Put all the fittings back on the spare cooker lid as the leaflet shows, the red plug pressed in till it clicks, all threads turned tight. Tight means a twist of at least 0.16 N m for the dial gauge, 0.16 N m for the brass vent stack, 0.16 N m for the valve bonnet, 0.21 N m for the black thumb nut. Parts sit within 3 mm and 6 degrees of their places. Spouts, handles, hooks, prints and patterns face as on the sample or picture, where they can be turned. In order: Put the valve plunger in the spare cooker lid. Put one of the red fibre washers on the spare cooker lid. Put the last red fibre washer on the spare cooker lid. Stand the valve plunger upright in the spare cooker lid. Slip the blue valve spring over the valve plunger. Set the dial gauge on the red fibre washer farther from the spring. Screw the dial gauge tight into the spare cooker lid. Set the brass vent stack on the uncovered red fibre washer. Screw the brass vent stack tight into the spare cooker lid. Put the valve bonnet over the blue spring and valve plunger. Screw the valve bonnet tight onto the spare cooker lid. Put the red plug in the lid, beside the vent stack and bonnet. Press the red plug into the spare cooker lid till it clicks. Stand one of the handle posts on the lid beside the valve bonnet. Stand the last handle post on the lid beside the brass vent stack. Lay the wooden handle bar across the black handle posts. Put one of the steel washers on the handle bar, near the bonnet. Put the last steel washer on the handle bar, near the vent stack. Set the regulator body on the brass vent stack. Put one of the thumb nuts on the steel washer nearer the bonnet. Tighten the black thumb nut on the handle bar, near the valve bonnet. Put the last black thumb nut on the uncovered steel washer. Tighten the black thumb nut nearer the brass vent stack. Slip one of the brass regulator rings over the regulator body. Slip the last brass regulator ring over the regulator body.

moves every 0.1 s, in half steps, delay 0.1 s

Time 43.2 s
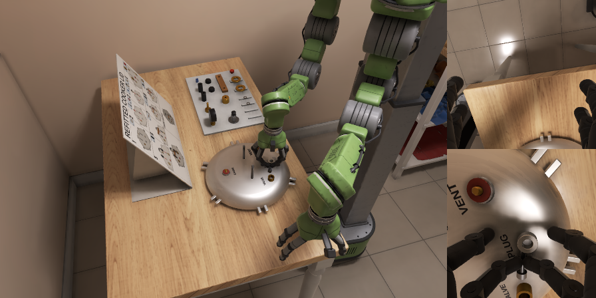C546 R531726452500600500600500496059t518462647i518537646m482508643r482495642e568680518 L547698354500600501400500492126t518574647i518426647m482426647r482574647e583652420

Rm500495498r500508496
Rr500508496
Rr500508496
hold
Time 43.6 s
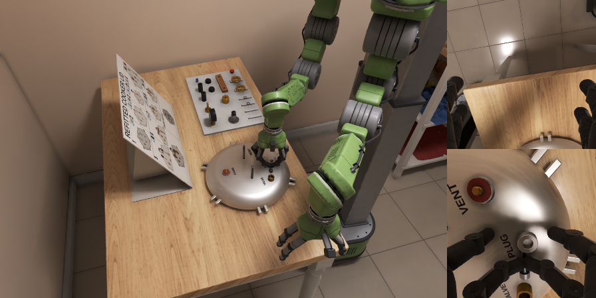C546 R531725452500600500600500496059t518462647i518537646m482509643r482497642e568680518 L547698354500600501400500492126t518574647i518426647m482426647r482574647e583652420

Rr500508496
hold
Rm500504499r500491503
hold
Rr500491504
